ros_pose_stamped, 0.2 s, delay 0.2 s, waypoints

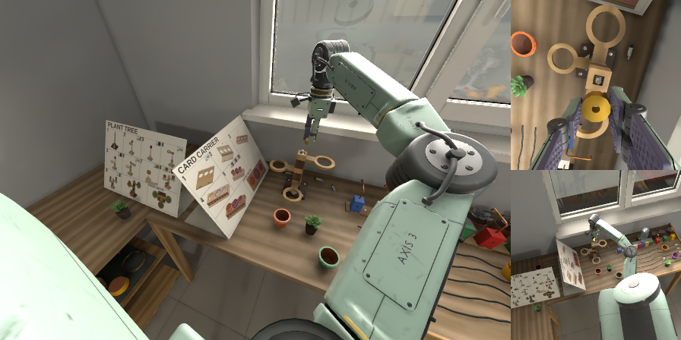R 798 172 265, 3 1 -100, 92 39 3, 30. Base. Camera 228 45 573, 65 41 -64, 53 -85 0
pose: {position: {x: 0.7976, y: 0.1719, z: 0.2648}, orientation: {x: 0.554, y: 0.833, z: 0.012, w: 0.008}}
gripper: {position: 0.0303}
base: {forward: 0.0000, left: 0.0000, turn_left: 0.000}

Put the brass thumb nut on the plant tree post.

pose: {position: {x: 0.7963, y: 0.1881, z: 0.2439}, orientation: {x: 0.495, y: 0.869, z: -0.002, w: 0.000}}
gripper: {position: 0.0203}
base: {forward: 0.0000, left: 0.0001, turn_left: 0.000}
